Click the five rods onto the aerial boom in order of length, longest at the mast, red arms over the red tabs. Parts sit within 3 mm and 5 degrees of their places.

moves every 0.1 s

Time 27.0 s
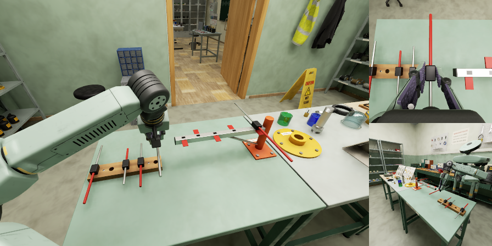C536 R476587356491589545598500521023e414561273

R533465507
R541475509
R547486511
R549494511e529483537
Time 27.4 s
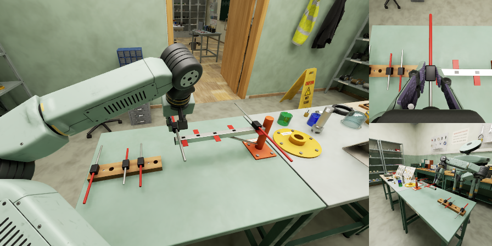C536 R495578360490589545598500521023e424548287

R550498510
R550500510
R550500510e535489533
R550499511e537502539
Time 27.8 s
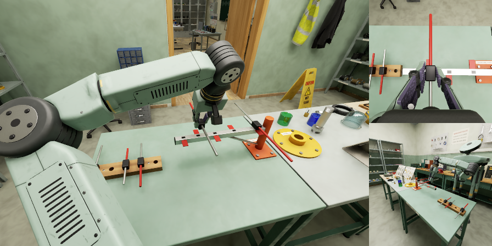C536 R517578364490589545598500521023e439542302

R551500511e540504538
R551501511e542498531
R548501510
R544503509
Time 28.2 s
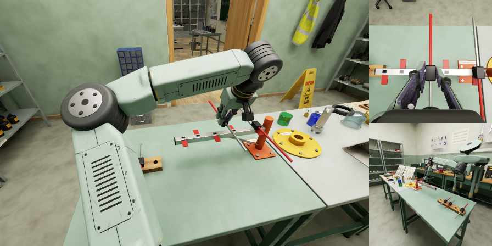C536 R539578369490589544598500521023e457542316

R536507507
R527510505
R515510503
R506509502
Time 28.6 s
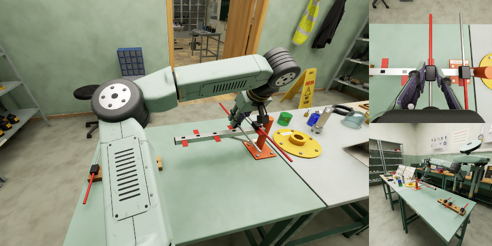C536 R549582371491589545598500521023e468542321

R501506501
hold
hold
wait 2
R499503500
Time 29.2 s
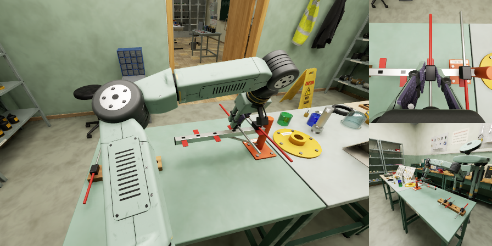C536 R549583371491589545598500521023e468542322

R499506500
R500508500
R500507500
R500508500
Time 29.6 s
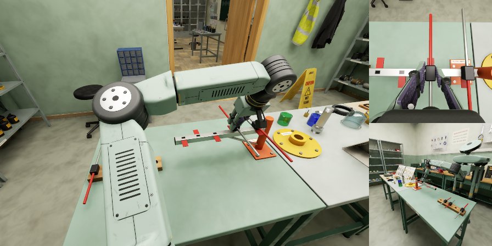C536 R549586371491589545598500521023e468543322

R500509500
R500509500
R500509499
R499511500
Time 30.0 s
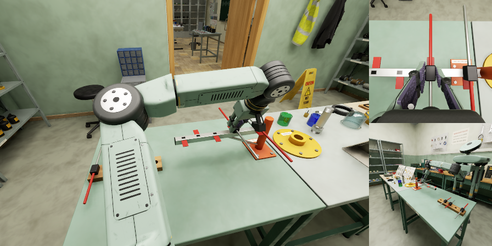C536 R549589371491588546598499521023e467545323

R499513500
hold
hold
R500505500
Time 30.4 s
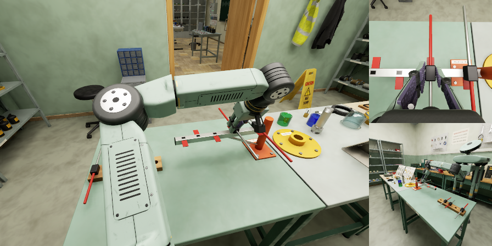C536 R549589371491588547598499521023e467545323

R500498500
R500497499
hold
hold
R500498499
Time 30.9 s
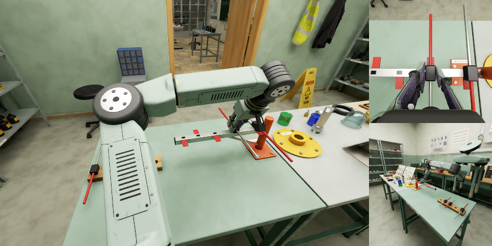C536 R549589371491589545598500521023e467544322

R499499499499500500517
hold
hold
R500500500
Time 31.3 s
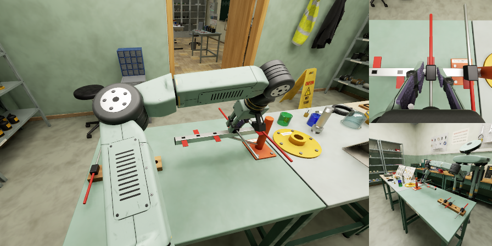C536 R549589371491589545598500521034e467544322

hold
hold
R500501500
hold
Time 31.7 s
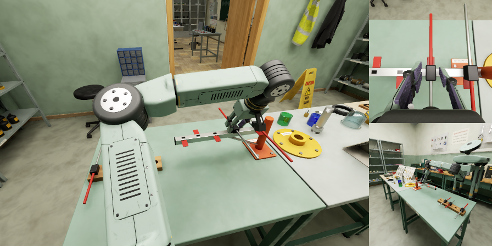C536 R549589371491589545598500521040e467544322

hold
hold
R500493500
R499485500501501500500
R491476498
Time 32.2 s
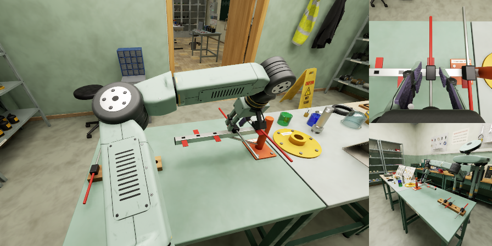C536 R549587371491589545598500521040e467543322

R480472496
R465478493e472497484
R452489490e459504480
R446497489e454508476
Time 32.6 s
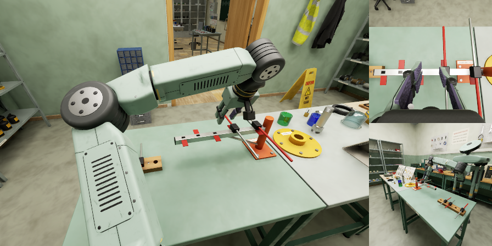C536 R537577368491589546598500520040e455541315

R445500489e454511473
R446501489
R446501489
R445501489
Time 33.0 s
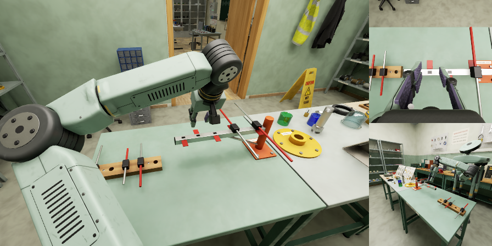C536 R513576363491588546598499520040e435547301

R446501489
R445501489
R445501488
R445502488e474513456
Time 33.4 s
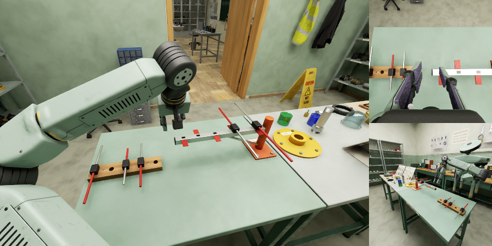C536 R490577359491588546598499520040e420555285

R446503489e478507452
R447503489
R445504489
R445507489
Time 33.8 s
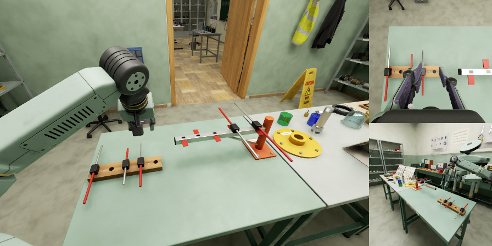C536 R466578354491589546598500520040e411561266

R446509489
R447511489
R447514489
R449518490
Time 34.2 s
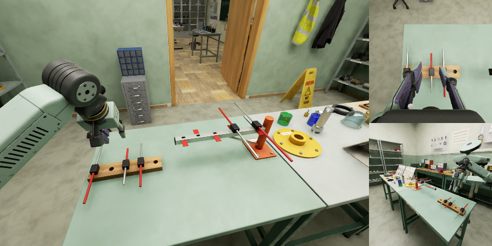C536 R439583348491589546598500520040e407571250

R452522490
R457528491
R463533493
R475533495
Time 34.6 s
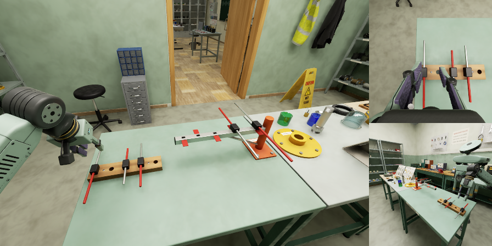C536 R420595345491589545598500520040e407583239

R486530497
R494522498
R498515499
R499508500
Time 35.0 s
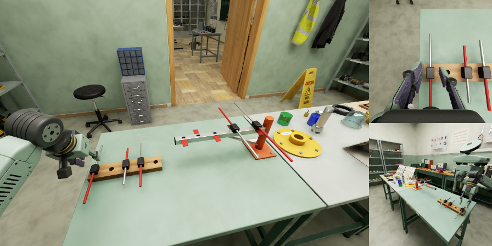C536 R416605344491589545598500520040e408589235

R500502500
hold
hold
R500506499501499499500
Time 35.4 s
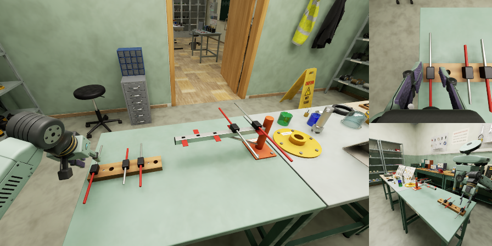C536 R416606344491589545598500520040e408589235

R500513498
R500517499
R501518500e502512497
R500516500e502512499
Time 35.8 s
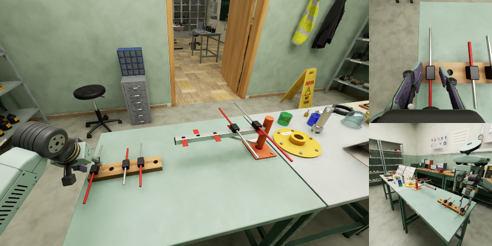C536 R416612343491588546598499521040e408594233

R500511500e502509500
R500506500
hold
hold
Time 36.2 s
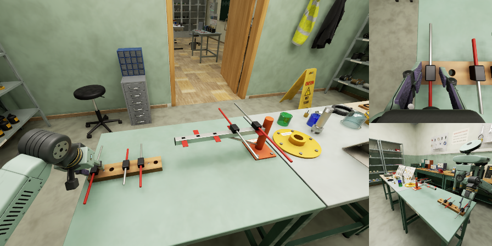C536 R416616343491588546598499521040e409598233

R500499500500500500460
hold
hold
hold
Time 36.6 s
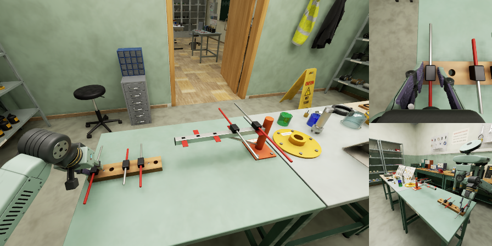C536 R416616343491588546598499521028e409597233

hold
hold
hold
hold
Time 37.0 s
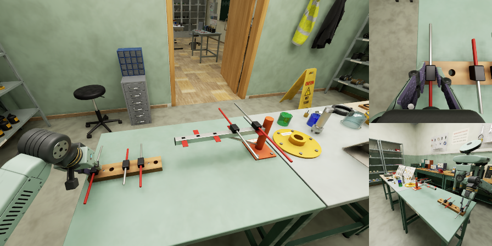C536 R416616343491588546598499521023e409597233

hold
hold
R500494500499500501500
R501485500
R502473500
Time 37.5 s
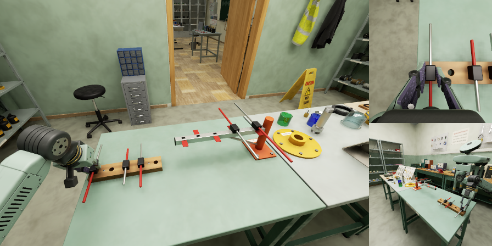C536 R416614343490589545598500521023e409595234

R505464501
R514459503
R524457506
R533462508
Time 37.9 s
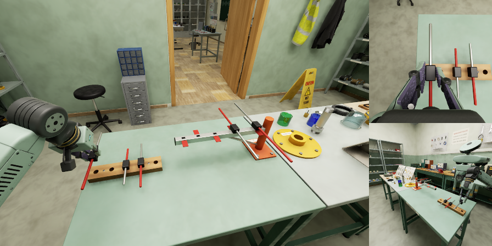C536 R423596344490589545598500521023e407583239

R540469509
R546475510
R548481510
R550485510
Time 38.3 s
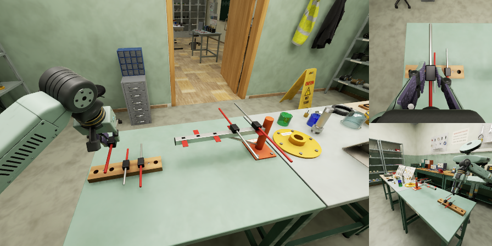C536 R439585348490589545598500521023e408571251

R550488511e507480534
R552490511e510481538
R552492511e512479537
R552494511
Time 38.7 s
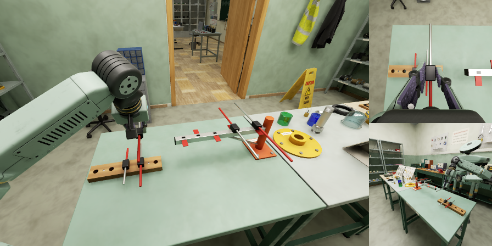C536 R462579352490589545598500521023e412560267

R551496511
R551497511
R553498511
R552499511500501500500
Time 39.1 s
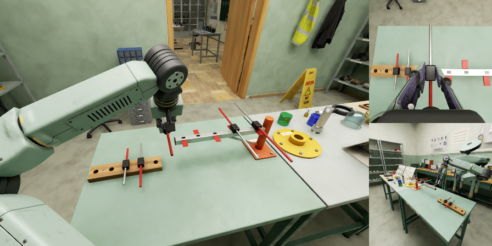C536 R484578357490589545598500521023e421551283

R552499511
R551499511
R552500511
R550501510e535492534
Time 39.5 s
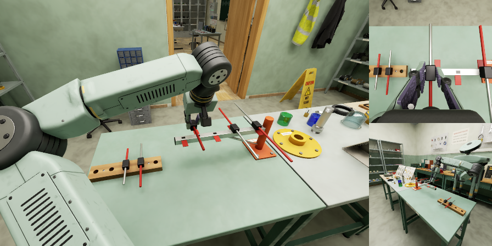C536 R510578363490589545598501521023e436542299

R548503510e535506538
R539506509e530510532
R528510506e522505520
R518511503e512503511
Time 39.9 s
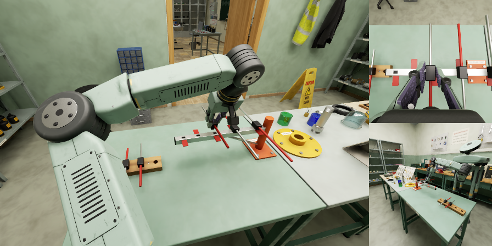C536 R528580366490589545598501520023e449544312

R507510501
R502506500
hold
hold
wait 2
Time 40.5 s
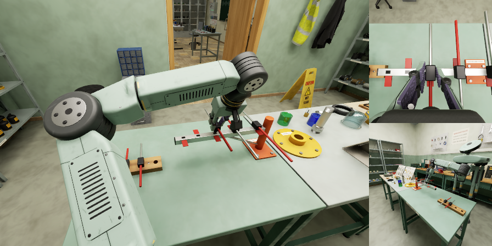C536 R530583367491589545598500520023e450545314

R499502500
R498505501
R499507501
R500508500
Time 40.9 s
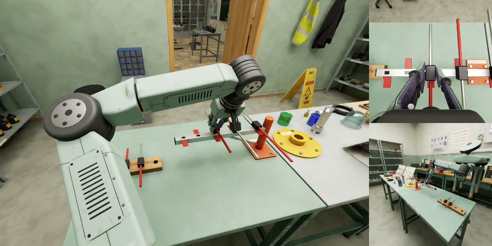C536 R529585367491589545598500520023e450546314

R500508500
R499509500500499500500
R499509500
R499509500
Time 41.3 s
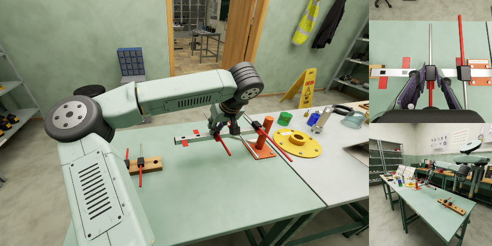C536 R529588367491588546598499521023e449547314

R499510500
R499512500
R499513500
hold
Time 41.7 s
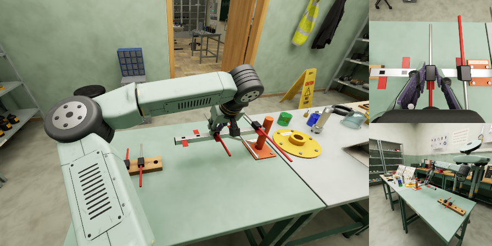C536 R529589367491588547598499521023e449547314

R499512501
hold
R499511501
R499505500
R499498500
R499497500
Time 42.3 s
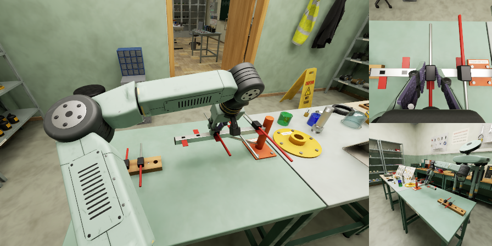C536 R529588367491588546598499521023e449547314

hold
hold
R499498500
R499500500500500500517
hold
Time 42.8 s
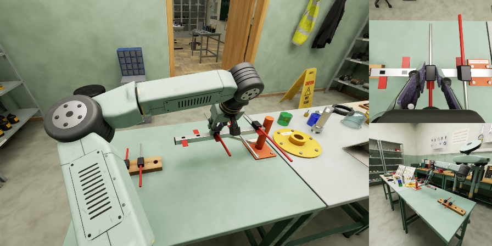C536 R529589367491588546598500521025e449547314

hold
hold
hold
hold
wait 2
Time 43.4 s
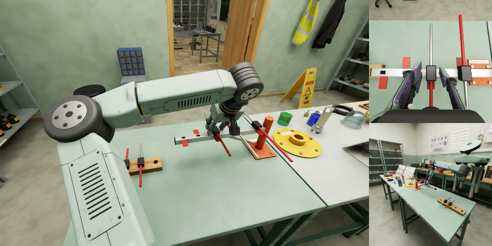C536 R529589367491589545598500521040e449547314

R500494500
R499487500500501500500
R495478499
R487473497
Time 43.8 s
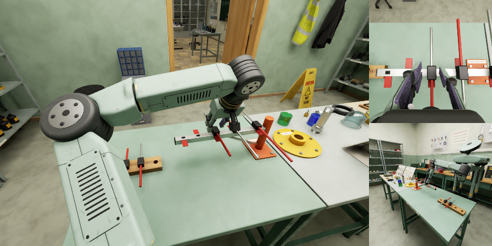C536 R528583367491589546598500520040e449545312

R472479494498500500500
R458488492495500499500e471508480
R451495491493500498500e467515478
R450500491492500499500
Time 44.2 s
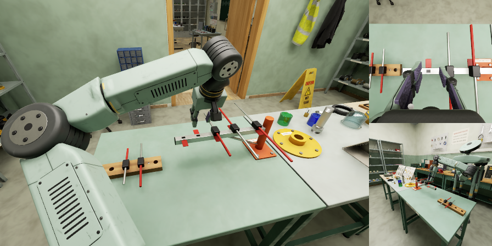C536 R515577364492591541598499520040e437547304

R450503491490500499500
R450505490488500498500e475507472
R450507490488500498500e478501469
R450509490488499498500e481503472
